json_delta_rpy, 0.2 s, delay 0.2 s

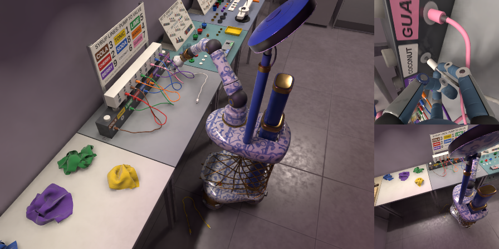R 663 -294 916, 72 15 -67, -68 31 -66, 19, tips 0 28 100, 9 6 147, -11 8 147. Base. Camera -143 1226 2169, 27 -62 -74, -92 -39 -1

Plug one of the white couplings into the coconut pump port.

{"arm": {"position": {"x": 2.0, "y": 0.8, "z": 0.4}, "grip": 0.03}}
